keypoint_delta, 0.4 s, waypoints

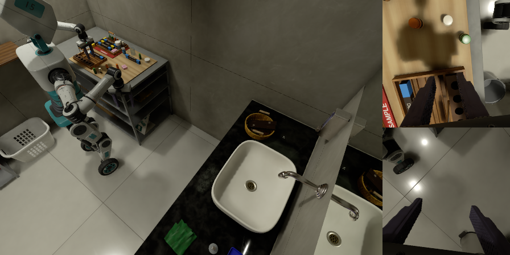R -423 974 906, 0 100 0, 100 0 2, 87. L -876 1052 1557, -5 100 5, -59 1 -80, 38. Base. Camera 2007, 1 80 60, 100 -1 0

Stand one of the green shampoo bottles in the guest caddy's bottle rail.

R500500500 L524523421480496511480498511 B500500500
